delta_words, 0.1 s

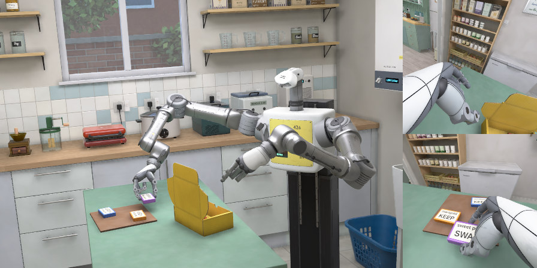R -279 649 2042, 19 83 -53, -96 3 -29, 32, tips 13 15 134, 16 80 135, 7 47 72, -11 45 63. L 71 466 1644, -63 67 40, 54 0 84, 38, tips 12 -13 134, 16 -89 136, 7 -47 80, -11 -43 72. Base. Camera 713, -1 19 98, 100 6 0

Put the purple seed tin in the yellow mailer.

R right 66 up 1 near 24 tipaway 1 ccw 5 tipright 1 close 15t501521497i502480496m500500497r500500498 L near 1 close 1t500499500i500500500m500500500r500500500 B500500500
